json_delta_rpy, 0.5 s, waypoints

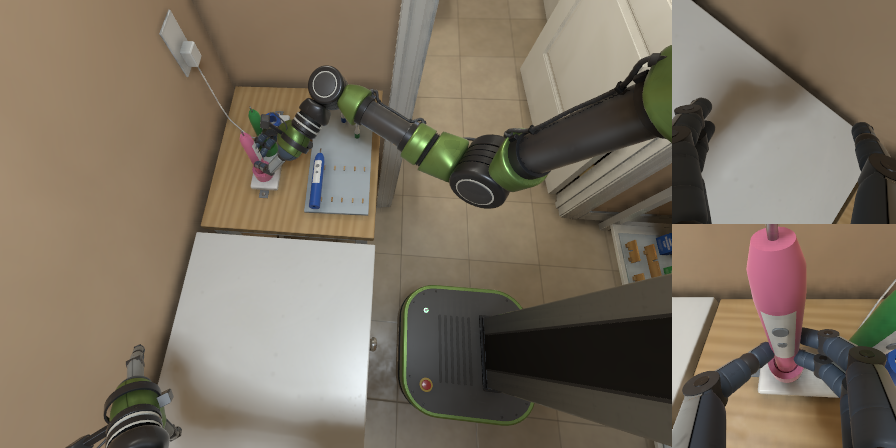R 671 -370 97, 79 6 -60, 10 -99 3, 18, tips 0 -17 143, 12 20 146, -12 16 146. L 742 134 168, 39 -3 -92, 48 -85 24, 126, tips 0 75 145, 12 -74 147, -12 -74 147. Base. Camera 406 29 761, 9 -34 -93, -99 -10 -7

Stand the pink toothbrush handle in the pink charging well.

{"right": {"position": {"x": 0.5, "y": 0.3, "z": -14.9}, "grip": 0.02, "thumb": {"thumb_x": 0.0, "thumb_y": 34.0, "thumb_z": -19.0}, "index": {"index_x": 0.0, "index_y": -35.0, "index_z": -19.0}, "middle": {"middle_x": 0.0, "middle_y": -29.0, "middle_z": -15.0}}, "left": {"rotation": {"roll": 0.1, "pitch": -0.1, "yaw": 0.0}}}
